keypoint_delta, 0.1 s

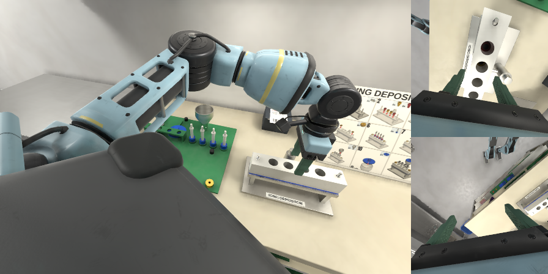R 425 104 -125, 0 100 0, -67 0 75, 110. L 269 380 307, 0 100 0, 26 0 97, 64. Base. Head 48 43. Camera 1409, 0 68 74, 100 0 0

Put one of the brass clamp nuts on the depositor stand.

R500500500 L468484501490500510507500490 B500500500 E500500
